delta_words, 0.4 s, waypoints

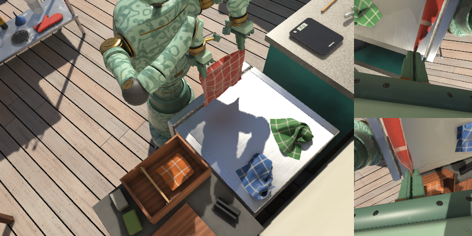R 13 882 678, 15 97 -19, 61 -24 -75, 2. L 177 883 810, 15 97 -18, -62 24 75, 2. Base. Camera 1177, -9 87 48, 99 10 0

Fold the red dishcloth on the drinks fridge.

R left 5 down 21 away 3 tipnear 3 tipright 3 close 2 L left 4 down 19 away 4 tipnear 3 tipright 2 open 1 B500500500
